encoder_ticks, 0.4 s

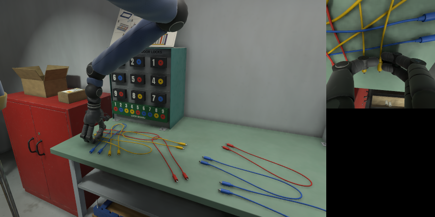R joints 84 13 -121 102 -53 -12 -8, 607 75 5, -1 10 -99, -100 -8 0, 4, tips 0 -15 159, 15 10 160, -15 13 160. Torso joints 855. Base. Camera -42 -608 464, 86 40 -31, 42 -91 1
3000,2193,673,3210,1441,1911,1956,4,0,-15,159,15,10,160,-15,13,160,855,0,0,2048

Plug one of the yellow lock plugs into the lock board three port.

2999,2192,672,3208,1439,1913,1956,2,0,-14,157,15,6,159,-15,11,159,855,0,0,2048
